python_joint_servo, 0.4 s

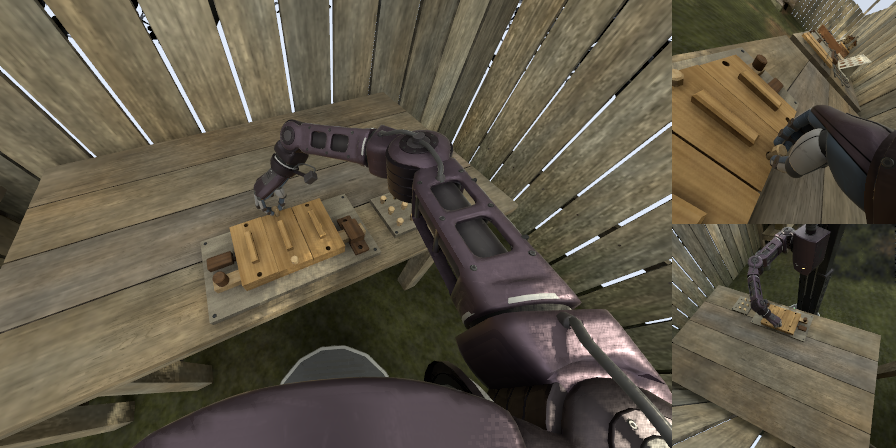R joints 87 2 -103 56 130 -60 -70, 509 128 78, 1 0 -100, -35 94 0, 12, tips 12 27 104, 20 51 105, 5 51 105, -8 34 51, -18 34 46. Torso joints 647. Base. Camera 124 -6 538, 58 -4 -82, -7 -100 0
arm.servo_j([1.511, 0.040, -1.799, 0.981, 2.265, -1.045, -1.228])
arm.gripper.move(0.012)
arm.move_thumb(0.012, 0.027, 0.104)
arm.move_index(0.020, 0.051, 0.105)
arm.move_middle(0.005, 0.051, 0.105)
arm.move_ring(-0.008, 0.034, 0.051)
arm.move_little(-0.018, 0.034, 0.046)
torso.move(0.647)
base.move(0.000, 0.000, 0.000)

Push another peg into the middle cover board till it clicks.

arm.servo_j([1.498, 0.046, -1.798, 0.975, 2.261, -1.043, -1.241])
arm.gripper.move(0.000)
arm.move_thumb(0.013, 0.044, 0.098)
arm.move_index(0.019, 0.043, 0.102)
arm.move_middle(0.005, 0.043, 0.101)
arm.move_ring(-0.009, 0.035, 0.050)
base.move(0.000, 0.000, 0.001)
